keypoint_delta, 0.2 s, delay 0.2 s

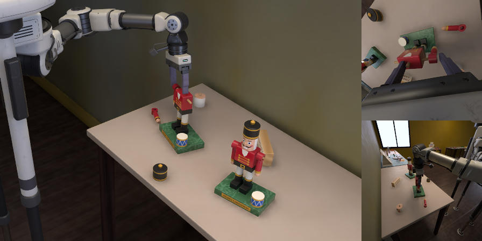R 47 896 1532, 10 97 -21, -42 23 88, 85. Base. Camera 1080, 3 56 83, 100 -6 0

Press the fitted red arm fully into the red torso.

R501503496495506513505497493 B500500500
